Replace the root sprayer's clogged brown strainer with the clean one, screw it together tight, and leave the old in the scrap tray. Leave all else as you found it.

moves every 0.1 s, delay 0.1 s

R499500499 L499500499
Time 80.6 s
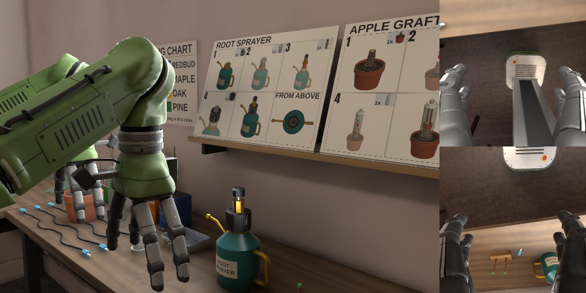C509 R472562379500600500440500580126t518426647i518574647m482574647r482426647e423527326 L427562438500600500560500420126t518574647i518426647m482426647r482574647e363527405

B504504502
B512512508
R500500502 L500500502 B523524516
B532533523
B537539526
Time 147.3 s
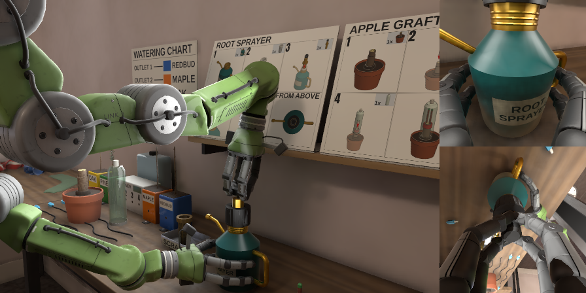C509 R508563464481598501458493410000t520497645i518506645m482504645r482495645e469514407 L508604465593510537537500407108t518561647i518437647m482437647r482563647e383559437

Rt498513491i500474483m500475483r500525483 Lt500496500i500511500m500511500r500489500
Rt499485501i500507499m500509499r500493499 Lt500502502i500508501m500507501r500493501
Rt499469502i500532501m500534501r500468501 Lt500487502i500529500m500528500r500472500
Rt499464502i500536502m500537502r500464502 L499499499t500471500i500548494m500547494r500452494
Rt499467501i500531502r500462501 Lt500465498i500554490m500553491r500444490
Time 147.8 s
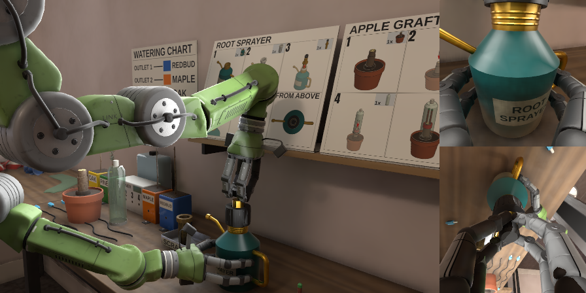C509 R508564464481598501458493410009t520486645i518511644m482511645r482489644e469515407 L508604465592510537537500407097t518557648i518444647m482445647r482557647e383559437

Rt499486500i500514500r500483500 Lm500553490
Rt499497500r500496500
Rt499503500
Rr500503500 Li500554490
hold
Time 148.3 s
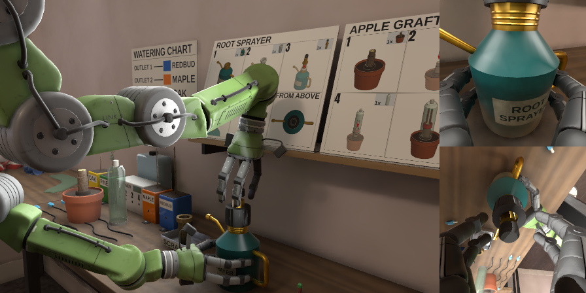C509 R508564464481598501458493410066t518458647i518541647m482541647r482458647e469515407 L508604465592510537537500407095t518555648i518445647m482445647r482555647e383559437

hold
R499500500500498496500
R498502501500495491500
R498508502500484488500
R498515501501471487500
R498519500502459491500
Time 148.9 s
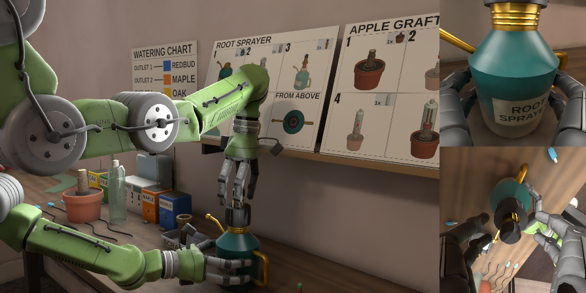C509 R508566465492600500467497406066t518459646i518541647m482541647r482459646e465517406 L508604465592510537537500407095t518555648i518445647m482445647r482555647e383559437

R499520499501452496500
R499515500500449499500
R499508500500448500500
R499502499500448500500
R499500499500448500500
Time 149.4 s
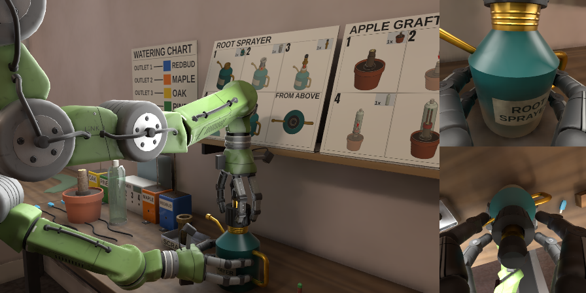C509 R508574465500600499550499414066t518459646i518541647m482541647r482459646e461520405 L508604465592510537537500407095t518555648i518445647m482445647r482555647e383559437

R499499499500448501500
R499499499500450500500e501487500
R499499499500457500500
R499499500500465500500
R499499499500479500500
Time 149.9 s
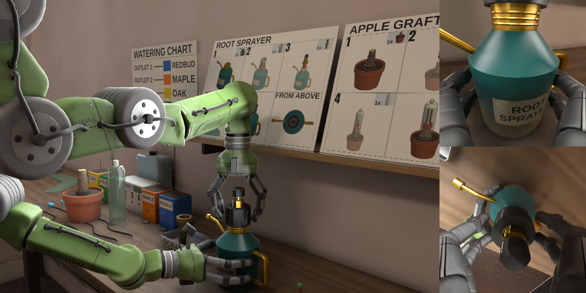C509 R508574465501600499599499487066t518459646i518541647m482541647r482459646e461514404 L508604465592510537537500407095t518555648i518445647m482445647r482555647e383558437

R499499499500491500500t500503500i500497500m500497500r500503500e501493500
Rt500508500i500492500m500492500r500508500
Rt500512500i500488500m500488500r500512500
Rt500512500i500488500m500488500r500512500
Rt500512500i500488500m500488500r500512500
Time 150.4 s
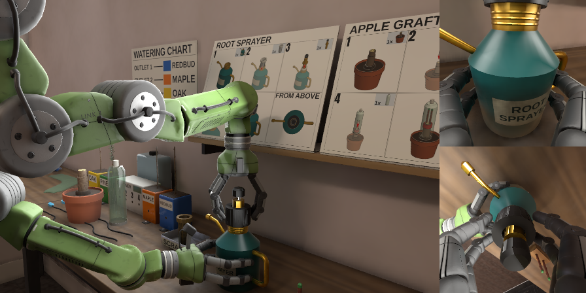C509 R508574465501600499600499506053t518466647i518535647m482535647r482465646e461512404 L508604465592510537537500407095t518555648i518445647m482445647r482555647e384558437

Rt500502499i500496499m500496499r500504499
Rt500514495i500477493m500479493r500520494
Rt500525489i500462483m500463483r500535484
Rt500531487i500456478m500457479r500541480
Rt500531486i500455476m500457478r500542478
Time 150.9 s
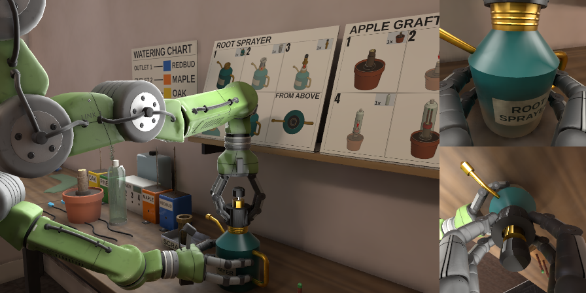C509 R509575465501600499600499506041t518472646i518529646m482528646r482473646e461512404 L508604465592510537537500407095t518555648i518445647m482445647r482555647e383558437

Rt500530487i500455477
hold
Rr500541479
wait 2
R499501500
R499503500500502500500 Lt500468498
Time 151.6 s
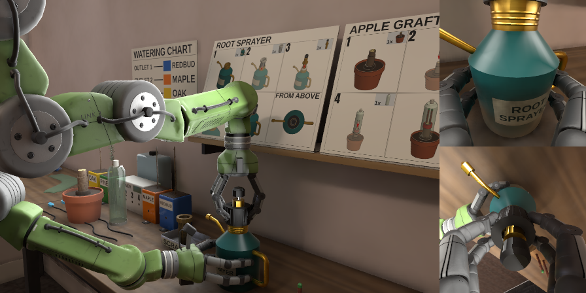C509 R509574465501600499600499506039t519474645i518528646m482527646r482473645e461512404 L508604465592510537537500407095t518555648i518445647m482445647r482555647e384558437

R499503500500512500500e501508501
R499502499500525500500
R499502499500541500500
R499502500500554500500
R498502500500560500500
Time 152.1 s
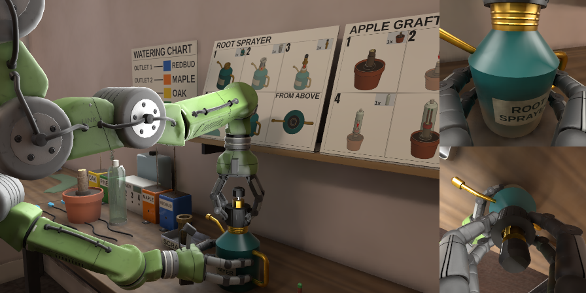C509 R509575465501600499596499472039t519474645i518528646m482527645r482473645e461515404 L508604465592510537537500407095t518555648i518445647m482445647r482555647e383558437

R499502500500561499500
R499502500500561499500
R499502499500561499500
R499502499500561500500
R499502499500561500500e501507501
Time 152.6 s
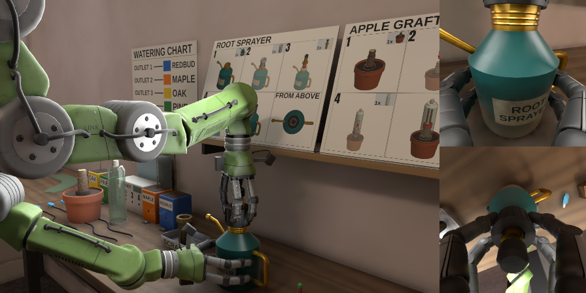C509 R508575465500600499519499402039t519474645i518528646m482527645r482473645e461521405 L508604465592510537537500407095t518555648i518445647m482445647r482555647e383558437

R499502499500562499500
R499502499500562499500
R499502499500561500500
R499502499500561500500i501456477m501458479r501541479
R499502499500561499500
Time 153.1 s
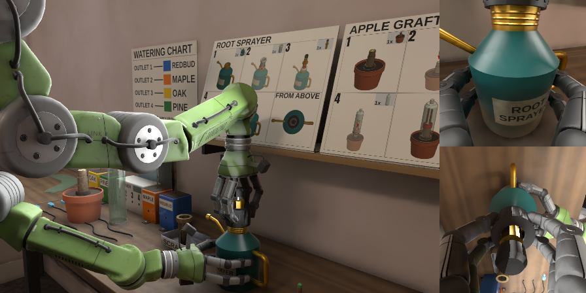C509 R509575465500600500420500440039t520474645i518528646m482527645r482473645e462525405 L508604465592510537537500407095t518555648i518445647m482445647r482555647e383558437

R498502499500561499500t498529487i501456477m501458479r501541479
R498501499500561500500i501456477m501459479r501541479
R499501499500561500500i501456477m501459479r501542479
R499502499500561500500i501456477m501459479r501541479
R498501500500561500500i501456477m501458479r501541479
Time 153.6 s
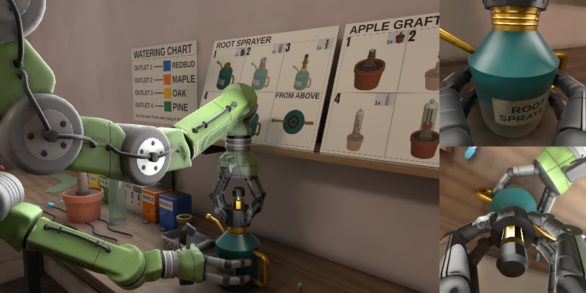C509 R509575465501600500410500544039t519473645i518528645m482527645r482473645e462530406 L508604465593510536537500407095t518555648i518445647m482445647r482555647e383558437

R498501500500561500500i501456477m501459479r501541479
R498501500500561500500i501456477m501459479r501541479
R498501500500561500500i501456478m501459479r501542479
R498501500500561500500i501456478m501459479r501542479
R498501500500561500500i501456478m501459479r501542479
